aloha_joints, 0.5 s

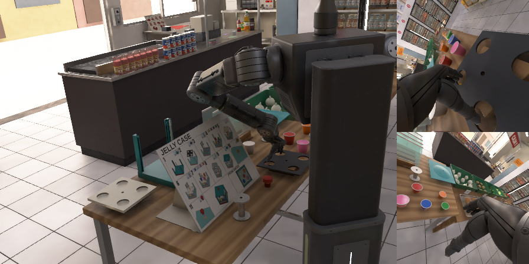R joints -21 79 18 133 55 -67 44, 421 -342 293, 0 0 -100, 100 -1 0, 81, tips 13 -10 103, 18 89 104, 3 90 105, -11 90 102, -24 88 86. L joints 70 25 -126 108 6 -51 75, 400 28 45, 16 15 -98, -65 76 1, 81, tips 13 10 103, 18 -89 104, 3 -90 105, -11 -90 102, -24 -88 86. Torso joints 849. Base. Camera -1003 533 763, 92 -13 -37, -17 -98 -8
[1.217, 0.444, -2.195, 1.885, 0.105, -0.886, 1.301, 1.00, 0.013, 0.010, 0.103, 0.018, -0.089, 0.104, 0.003, -0.090, 0.105, -0.011, -0.090, 0.102, -0.024, -0.088, 0.086, -0.369, 1.380, 0.316, 2.324, 0.968, -1.163, 0.766, 1.00, 0.013, -0.010, 0.103, 0.018, 0.089, 0.104, 0.003, 0.090, 0.105, -0.011, 0.090, 0.102, -0.024, 0.088, 0.086, 0.849, 0.000, 0.000, 0.000]

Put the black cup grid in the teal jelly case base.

[1.229, 0.488, -2.198, 1.838, 0.103, -0.798, 1.279, 1.00, 0.013, 0.010, 0.103, 0.018, -0.089, 0.104, 0.003, -0.090, 0.105, -0.011, -0.090, 0.102, -0.024, -0.088, 0.086, -0.369, 1.381, 0.316, 2.323, 0.968, -1.162, 0.766, 1.00, 0.013, -0.010, 0.103, 0.018, 0.089, 0.104, 0.003, 0.090, 0.105, -0.011, 0.090, 0.102, -0.024, 0.088, 0.086, 0.849, 0.000, 0.000, 0.000]
